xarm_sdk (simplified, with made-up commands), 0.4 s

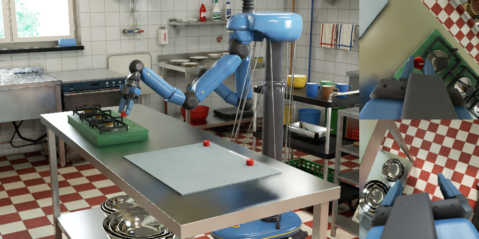R 396 -368 35, 51 -25 -82, -43 -90 0, 94. L 627 483 151, 24 35 -91, 90 -43 7, 28. Base. Camera 137 2776 650, 9 -97 -23, -100 -9 -1
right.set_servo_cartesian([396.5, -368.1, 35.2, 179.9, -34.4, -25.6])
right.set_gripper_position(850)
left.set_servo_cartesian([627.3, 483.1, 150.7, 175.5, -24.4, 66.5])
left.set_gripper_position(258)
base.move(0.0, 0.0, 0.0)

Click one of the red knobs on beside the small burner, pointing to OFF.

right.set_servo_cartesian([396.3, -367.9, 35.4, 179.9, -34.4, -25.6])
left.set_servo_cartesian([653.4, 402.7, 150.9, 166.7, -23.9, 85.7])
left.set_gripper_position(5)
base.move(0.1, -0.1, 0.0)
